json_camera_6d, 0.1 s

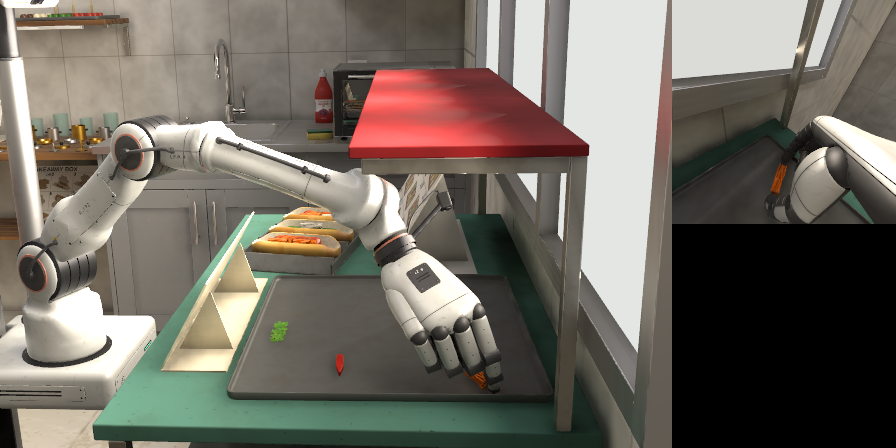R 203 209 1145, 38 85 37, 35 24 -91, 39, tips 22 25 177, 21 108 178, 9 62 105, -14 57 93, -30 55 85. Base. Camera 540, -2 -96 -27
{"arm": {"position": [0.203, 0.209, 1.145], "rotation": [0.859, -0.470, 0.205, 0.349, 0.243, -0.905], "gripper": 0.039, "thumb": [0.022, 0.025, 0.177], "index": [0.021, 0.108, 0.178], "middle": [0.009, 0.062, 0.105], "ring": [-0.014, 0.057, 0.093], "little": [-0.030, 0.055, 0.085]}, "base": [0.000, 0.000, 0.000]}

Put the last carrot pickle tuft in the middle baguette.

{"arm": {"position": [0.203, 0.209, 1.145], "rotation": [0.859, -0.470, 0.205, 0.349, 0.242, -0.905], "gripper": 0.032, "thumb": [0.022, 0.031, 0.177], "index": [0.021, 0.102, 0.178], "middle": [0.009, 0.062, 0.105], "ring": [-0.014, 0.057, 0.093], "little": [-0.030, 0.055, 0.085]}, "base": [0.000, 0.000, 0.001]}
